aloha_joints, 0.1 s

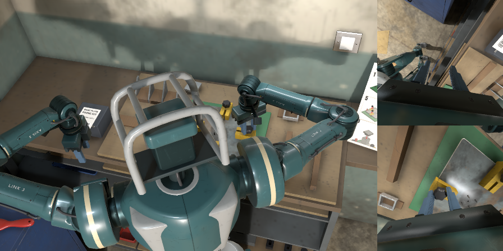R joints 65 67 -70 116 -100 92 -146, 397 -299 104, 0 -1 -100, -24 97 0, 30. L joints 130 63 -122 123 -73 85 128, 366 265 221, 0 0 -100, 96 -27 0, 48. Torso joints 484. Base. Camera -535 24 1280, 65 -8 -76, -22 -97 -9
[2.273, 1.099, -2.134, 2.148, -1.272, 1.476, 2.240, 0.44, 1.139, 1.163, -1.219, 2.025, -1.745, 1.605, -2.552, 0.27, 0.484, 0.000, 0.000, 0.000]

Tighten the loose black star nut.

[2.273, 1.099, -2.134, 2.147, -1.272, 1.476, 2.241, 0.44, 1.118, 1.157, -1.194, 2.024, -1.756, 1.619, -2.073, 0.18, 0.484, 0.000, 0.000, 0.000]
